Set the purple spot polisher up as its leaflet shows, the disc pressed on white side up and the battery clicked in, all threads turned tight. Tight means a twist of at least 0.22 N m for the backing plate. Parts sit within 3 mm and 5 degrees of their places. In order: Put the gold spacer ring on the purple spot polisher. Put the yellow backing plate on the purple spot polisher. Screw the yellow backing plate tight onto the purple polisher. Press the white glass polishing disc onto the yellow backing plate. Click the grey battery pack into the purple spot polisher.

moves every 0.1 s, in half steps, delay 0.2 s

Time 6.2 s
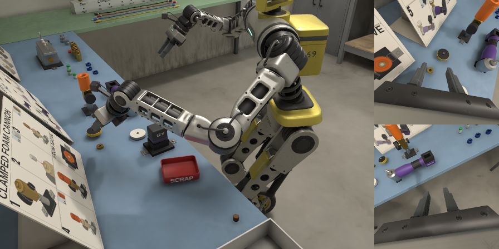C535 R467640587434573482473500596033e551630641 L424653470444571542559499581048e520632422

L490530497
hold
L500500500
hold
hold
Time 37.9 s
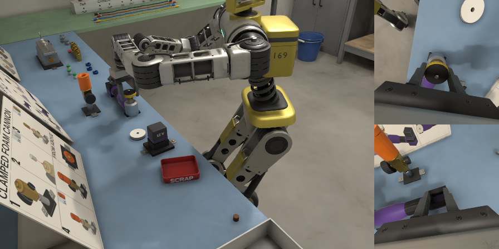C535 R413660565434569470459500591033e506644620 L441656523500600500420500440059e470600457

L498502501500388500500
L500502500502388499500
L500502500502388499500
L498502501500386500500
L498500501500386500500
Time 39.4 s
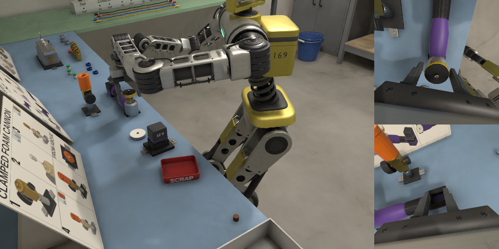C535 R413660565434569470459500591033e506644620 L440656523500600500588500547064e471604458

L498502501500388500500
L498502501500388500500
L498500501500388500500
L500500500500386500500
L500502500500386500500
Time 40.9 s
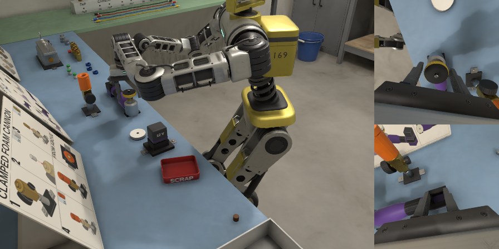C535 R413660565434569470459500591033e506644620 L440656523500600500401500488059e471609458

L498502501500612500490
L498502501500612500490
L498502501500614500500
L498502501500614500500
L498502501500614500500
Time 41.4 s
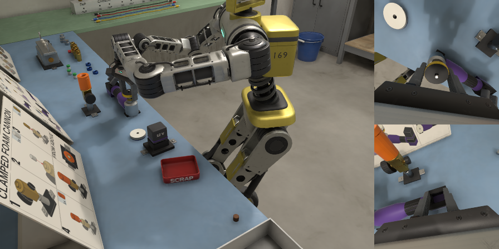C535 R413660565434569470459500591033e506644620 L441656523500600500431500572050e471607458

L498502501500612500500
L498502501500612500500
L498502501500614500500
L498502501501614502500
L498502501501612502500
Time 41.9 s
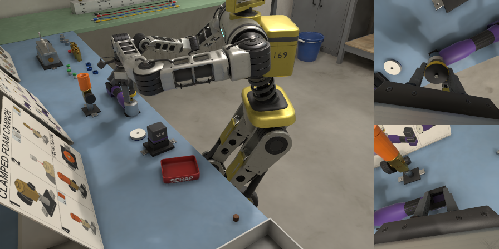C535 R413660565434569470459500591033e506644620 L441656523500600500527500596050e471604458

L498502501500612500500
L498502501498614501500
L498502501498614501500
L498502501498614501500
L498502501498612501500
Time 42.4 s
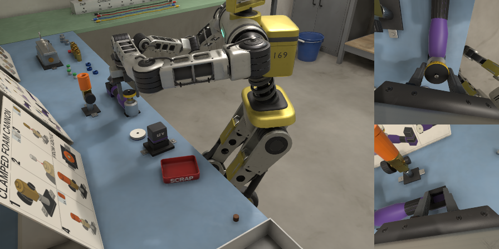C535 R413660565434569470459500591033e506644620 L441656523500600501597500526050e471603457

L498502501501612502500
L498502501501614502500
L498502501501614502500
L498502501501612502500
L498502501501612502500
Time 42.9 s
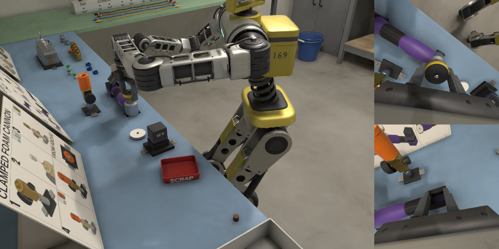C535 R413660565434569470459500591033e506644620 L441657523500600500571500430050e470601458

L498502501500614500500
L498502501500614500500
L498502501500612500500
L498502501500612500500
L498502501500606500500
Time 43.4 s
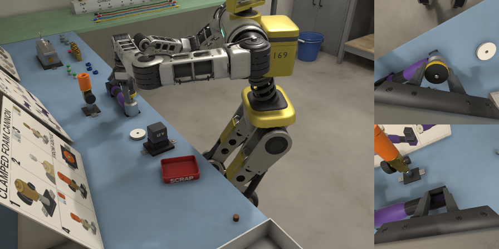C535 R413660565434569470459500591033e506644620 L441657523500600500476500403050e470600458

L498502501500568500500
L498500501500526500500
hold
hold
hold
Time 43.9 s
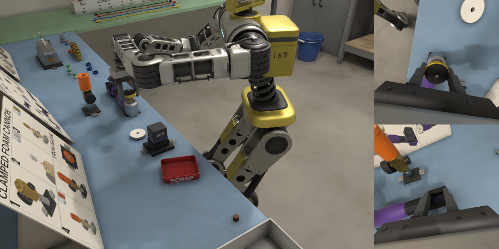C535 R413660565434569470459500591033e506644620 L441657523500600500418500442050e470600457

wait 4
L498498501500454500514
L498498501500408500500
L498500501500388500500
L498504501500388500500
L498502501502386499500
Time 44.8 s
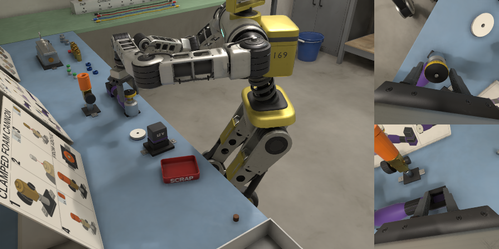C535 R413660565434569470459500591033e506644620 L441656523500600500449500414064e470600457

L498502501502386499500
L498502501500388500500
L498502501500388500500
L500500500500386500500
L499500498500386500500
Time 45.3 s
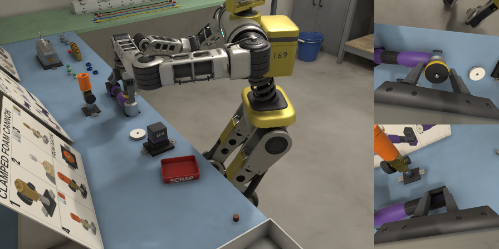C535 R413660565434569470459500591033e506644620 L440656523500600500548500412064e470601457

L498502501500388500500
L498502501502388499500
L498502501502388499500e502516499
L498502501500386500500
L498502501500386500500
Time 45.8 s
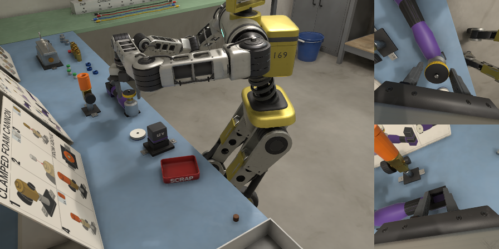C535 R413660565434569470459500591033e506644620 L440656523499600501600501497064e470602457

L500500500500388500500
L500500500500388500500
L498502501500388500500
L498502501502388499500
L498502501502386499500
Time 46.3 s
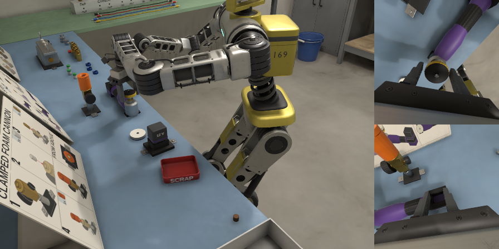C535 R413660565434569470459500591033e506644620 L441656523499600500553500585064e471604458

L498502501500386500500
L498502501499388498500
L498500501499388498500
L498500501500388500500
L498502501500386500500
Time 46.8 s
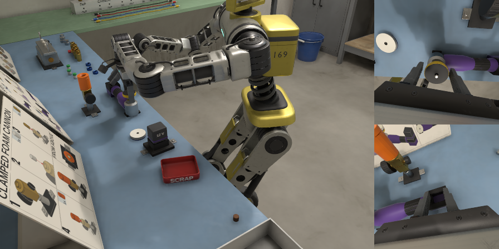C535 R413660565434569470459500591033e506644620 L440656523500600500454500589064e471606458

L500502500500386500500
L500502500500388500500
L499500503500396500500
L498502501500432500500
L497502499500482500460
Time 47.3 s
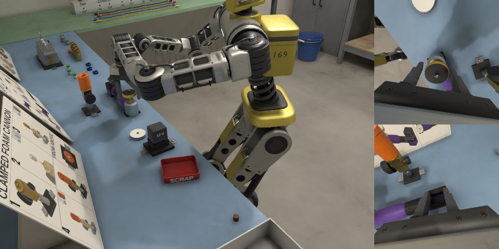C535 R413660565434569470459500591033e506644620 L441656523499600500400499507064e471609458

L497502499500542500460
L498500501499588498460
L498500501499610498490
L498500501500614500490
L498500501500614500490
